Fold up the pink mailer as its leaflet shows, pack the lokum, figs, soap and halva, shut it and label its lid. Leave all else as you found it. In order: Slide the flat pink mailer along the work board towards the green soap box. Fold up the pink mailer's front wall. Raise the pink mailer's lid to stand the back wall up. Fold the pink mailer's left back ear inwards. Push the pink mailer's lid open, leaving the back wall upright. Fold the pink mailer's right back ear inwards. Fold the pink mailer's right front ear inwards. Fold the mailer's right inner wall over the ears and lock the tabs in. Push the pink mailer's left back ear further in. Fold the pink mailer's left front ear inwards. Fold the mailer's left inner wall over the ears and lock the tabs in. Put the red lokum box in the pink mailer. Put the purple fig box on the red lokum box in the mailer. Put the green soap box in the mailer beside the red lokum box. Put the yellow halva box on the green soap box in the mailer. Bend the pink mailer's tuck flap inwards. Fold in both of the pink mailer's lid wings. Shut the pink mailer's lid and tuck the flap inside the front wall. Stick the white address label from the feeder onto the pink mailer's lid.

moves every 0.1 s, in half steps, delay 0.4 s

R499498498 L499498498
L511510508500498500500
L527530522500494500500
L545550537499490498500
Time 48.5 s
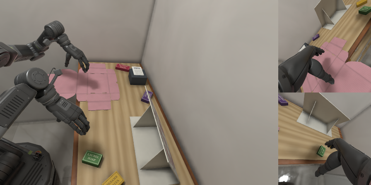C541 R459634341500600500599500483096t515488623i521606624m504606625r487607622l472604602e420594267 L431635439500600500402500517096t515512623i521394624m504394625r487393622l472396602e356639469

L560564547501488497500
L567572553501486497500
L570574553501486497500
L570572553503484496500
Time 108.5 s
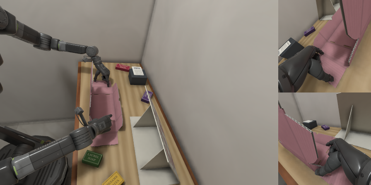C541 R484663375482569570586477545069t517490623i515606624m506544575r490540566l478539560e409635285 L466673459494599485406500534062t516506624i514400625m506456574r490459566l479461560e371624478

R488508482493502513500t499502501 Lt495489501
R470516466486500528500 Li502504501
R456524478482500539500
R455526501479500541500t500499500 Lt494489501
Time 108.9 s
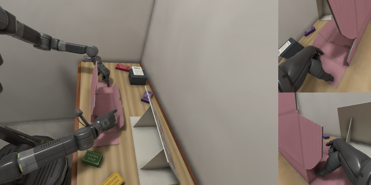C541 R487662379489567573583466543069t515491622i515606624m506544575r490540566l478539560e409637290 L466673459494599484406500534062t516506625i514401626m506456574r490459566l479461560e371624478

R465526519478500539500t500497500
R478522530480500535500t500496500
R491518534483500532500t501497500 Li501505500
R496516531486500524500
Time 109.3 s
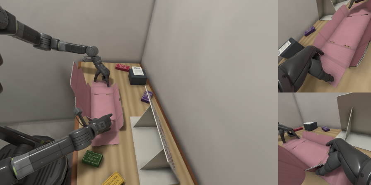C541 R478666375473570565589492546068t515492623i515606624m506544575r490540566l478539560e409635284 L466673459494599484406500534062t516506624i515401626m506456574r490459566l479461560e370624478

R501514531491500516500r500499499
R505510522496500509500t503504502
Rt505507503 Lt498487502
Rt507510504
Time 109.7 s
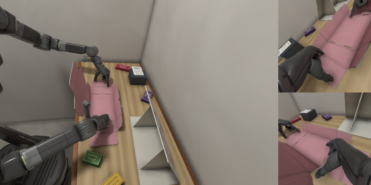C541 R475669380457570557588517545075t513484622i515606624m506544575r490541567l478539560e415631290 L466673459494599485406500534063t513507624i516402625m506456574r490459566l479461560e370624478

R499502507499502498500t508512505 Lt499487502
Rt509513505
Rt509513505 Lt500487502i500504501
R502502508t510514505 Lt500486502i500505502
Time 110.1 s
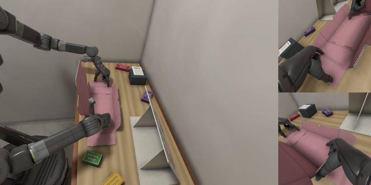C541 R476670381453569556586521546079t511481620i515606624m506544575r490540566l478539560e417630293 L466673459494599485406500534063t513507624i516401625m506456574r490459566l479461560e370624478

R501500497503504494500t510515505 Lt501486502
R501496486506508490500t511516506
R502494478507508487500t510515505
R504492478507506487500t507513504 L496522497t501486502i499505501
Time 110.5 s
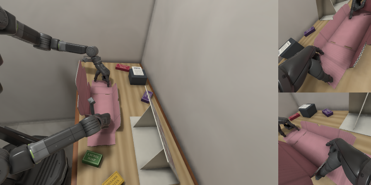C541 R475670381453569555586521546077t512482621i515606624m506544575r490540566l478539560e417630293 L466673459494599485406500535063t513507624i515401625m506456574r490459566l479461560e370624478

R504494486504504491500m500500499 L496506497t501486502i499505501
Rt500507502 L498488496499508498500t502487502
R504500500502502499500t498503501 L506478486500526496500
Rt497499500 L512474471502546492500t501500501i500501500
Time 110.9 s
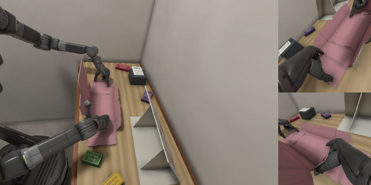C541 R476668377461571559589512544065t522494625i515606624m506544575r490540566l478539560e413632287 L466673459494599485406499535061t513505624i515401626m506456574r490459566l479461560e370624478

Rt497496499 L514482458507560492500t500509499i500497499
R498498496t496493498 L513492457509564491500t500510498i500496499
Rt496492498 L513498457509566491500t500508498i500496499
L513500457508564489500
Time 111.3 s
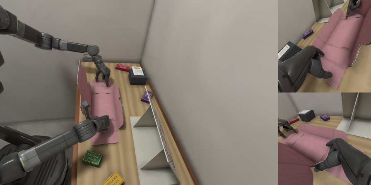C541 R477668377463570560590511543062t520498626i515606624m506544574r490540566l478539560e413633286 L467670457493599486414501550048t515494626i515406627m506456574r490459566l479461560e374623478

L513498457508564489500
L510500460507562492500
Rt500499500 L508514468506548494500
R496498497501500497500 L505528479504528495500
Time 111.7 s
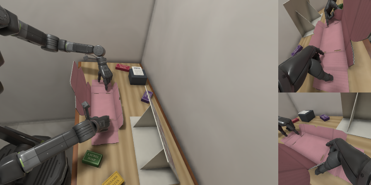C541 R476668377463570560590511542070t516489624i515606624m506544574r490540566l478539560e413633286 L470669448496600495445502584060t515504624i515402625m506456574r490459566l479461560e385623474

R484500495508500485500 L500534491502512499500
R470502491513500473500 L499528498500504500500
R463506495516502471500 L496528500
R467506506514502476500 Lt497498500
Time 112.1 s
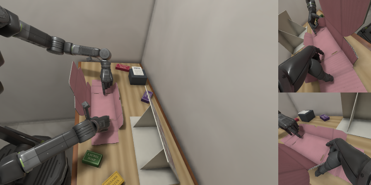C541 R476668377464571561590509543072t515488623i515606624m506544574r490540566l478539560e412633286 L473673442500600500478500597062t516506624i515402625m506456574r490459566l479461560e394623469

R481504519511502487500 Li501499500
R492502527 Lt497497501
R498500530502500499500
R499502528l501499500 Lt496496501
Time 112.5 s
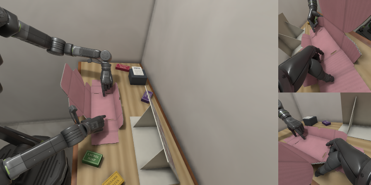C541 R470669377478570568590488542072t515487623i515606624m506544574r490540566l478539560e402638281 L473673442501600500478501598062t516507624i514402625m506456574r490459566l479461560e395623468

R497504524l502499500
Rt501503501 Lt496495501i501498500
R495506516499502503500t501505502l502499501
Rt501506502 Lt496494501i501497500
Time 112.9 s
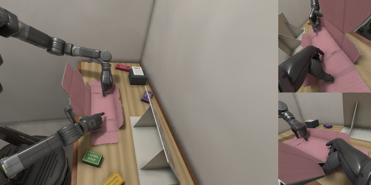C541 R470668380479569569590485541075t514485622i515606624m506544574r490540566l478540558e401640283 L473673442501600499478501598062t516507624i515403626m506456574r490459566l479461560e395623468

Rt501506502
Rt501506502l502499502 Lt497493501i501497499
L496528500501500502500
R499508507e504498498 Lt497493500i501497498
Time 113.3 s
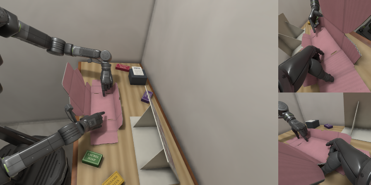C541 R469668381479569569590486542075t514485622i515606624m506544574r490540566l478540558e402640283 L473673442501600499478501598063t515507624i515402626m506456574r490459566l479461560e395623468

R505506497498498501500t501505501e508492493 Lt497492501i501496498
R513508495496496505500l502498503e516490500 Lt497491501i501496498
R526514497492498511500e525488514 Li501496497
R529512507491500516500l500499501 Lt497491501i501495496
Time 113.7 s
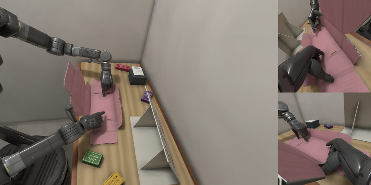C541 R469668381479569569590486542072t515487623i515606624m506544574r490540566l479540558e402639283 L473673442501600500478500598063t515508624i515403626m506456574r490459566l479461560e395623468

R523510517490502515500t499499500l499500500 Lt498491501i501494496
R513504520489500517500t499499499
R507500521487498523500l500501499 Lt498490501i501497499
R507496521486498525500t501503500 Lt498490502i501499501
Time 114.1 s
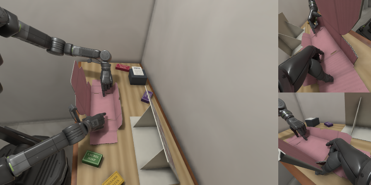C541 R473670380473570566589494544068t516492624i515606624m506544574r490540567l480538561e407637285 L472673442501600500478500598063t515506624i515400624m506456574r490459566l479461560e395623468

R512496518485500526500t502502501 Li500501502
R512500514486500521500t503501501 L497526499t498489502i500502502
Rt504501501 Li500502502
Rt506503501r501497499 Li500503502
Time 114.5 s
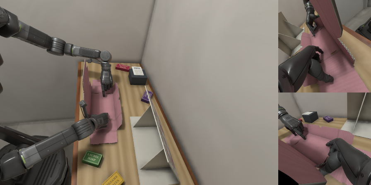C541 R475670383462570560589510545069t513491623i515606624m506544574r490542567l479539560e414633291 L472673442501600501478499598065t515506624i516397622m506456574r490459566l479461560e395623468

R499502507494502506500t506503501 Li500504502
Rt506502501i496499500r501496499 Lt497489502i500504501
Rt507501501 Lt498488502i500505501
R502502508i495499500
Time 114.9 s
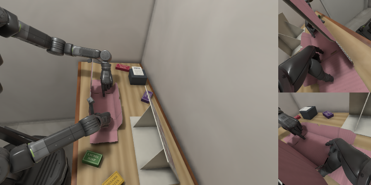C541 R476670384456569558587518545070t513490623i518606624m506544574r490542567l479539560e417631294 L472673442501600500478500598064t515506624i515398625m506456574r490459566l479461560e395623468

Rt507503501r500496499 Li500506501
Rt507503501i494499500
Lt498487502i500507502
Ri493498500 Li500508502
Rr501496499 Lt498486502
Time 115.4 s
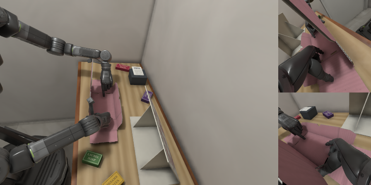C541 R476670384456569558587518546071t514489622i518606624m506544574r490541566l479539560e417631294 L472673442501600500478501598064t515507624i515398625m506456574r490459566l479461560e395623468

Ri492497500 Li501509502
Rr501496500
Ri492497500 Li501510502
hold
Rt506502500i491497500 Li500510502
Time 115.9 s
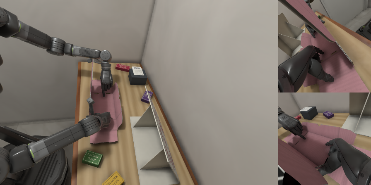C541 R476670384456568558587517546070t515490623i517606624m506544574r490540566l479539560e417631294 L473673442501600499478501598064t515507624i515399625m506456574r490459566l479461560e395623468

Li500511502
Rt507501500
Rt506501500i492496500 Li500512502
Rt504501500 Li501512502
Rt504502500r500498501 Li501513502
Rt505502501 Lt499485502
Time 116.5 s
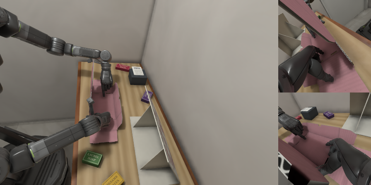C541 R476669384456568558587517546070t515490623i516606623m506544574r490540566l479539560e417631294 L472673442501600499478501598064t514507624i515399625m506456574r490459566l479461560e395623468

Rt506502501
Rt506503501 Li501514503
Rt506503501
Li501515503
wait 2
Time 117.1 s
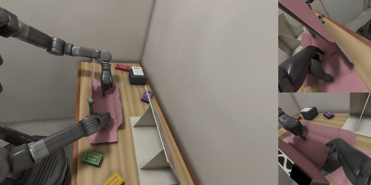C541 R476669384456568558587517546069t513491622i515606624m506544574r490540567l479539560e417631294 L473673442501600499478501598063t514507624i515400625m506456574r490459566l479461560e395623468

Li500515502
R502508504r500498500 Lt499484502i500516502
R501516502
R500524500
R500528500i492496500 Li501516502
R501530502i492495500 Lt500483502
R500536504r500498499
R497538504
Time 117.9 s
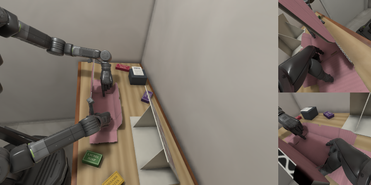C541 R476670384456568558587517547069t513491622i515606623m506544574r490540567l479539560e416631294 L473673441501600499479501598063t514507624i515401625m506456574r490459566l479461560e395623468

R496538505 Li502515503
Rt502503501i489497499 Lt501485502i502514503
Rr500499499
Ri489496499 Lt502486502i502513502
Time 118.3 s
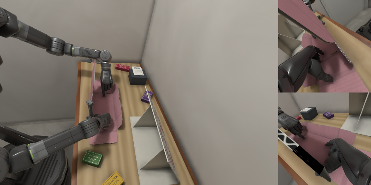C541 R476672383458568560588514546069t517490622i518604624m506544574r490539567l479539560e416631295 L472673441502600500478501598060t513505624i514403625m506456574r490459566l479461560e395623468

Ri488496499r501499498
Ri488495499r501500498
Ri488494500
Ri487492500r500500499 Lt502486502i502512501
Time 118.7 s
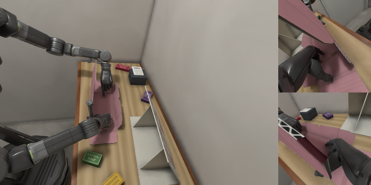C541 R477672384458568560588514546070t517489622i518603625m506544574r490539567l479539560e416632295 L473673441502600500478501598060t514505624i515403626m506456574r490459566l479461560e395623468

Ri487491500
Ri487491500 Li501511501
Ri487490500 Lt502486502i501511502
Ri487489500
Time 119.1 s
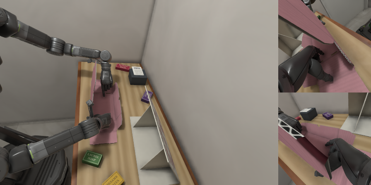C541 R477672384458568560588514546070t517488622i518602625m506544574r491540566l479539560e416632295 L473673441502600500478501598060t514505624i515403626m506456574r490459566l479461560e395623468

Rr499499500
Ri487488500 Lt503487502
hold
Ri487488500 Li502511502
Rt503504501
Lt503488502i502510502
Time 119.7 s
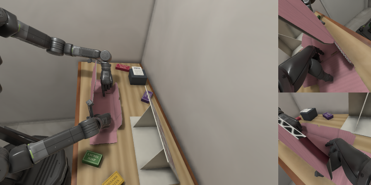C541 R477671384458568560588513546070t516488622i517602625m506544574r490540566l479539560e416632295 L473673441501600500479500598060t514505624i515402626m506456574r490459566l479461560e395623468

Ri487488500
Rr501500500
hold
Lt503489501i501510501
Ri487488500
Rt503504500 Li501509501
hold
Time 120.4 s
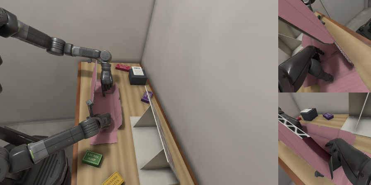C541 R477671384458568560588513546070t516487622i516601625m506544574r490540566l479539560e416632295 L473673441502600500478500598060t515505625i515402626m506456574r490459566l479461560e395623468

Rt503505501r500499500 Lt503489502
Rt505505502i487488500 Li501509502
Rt504505502r499499500
hold
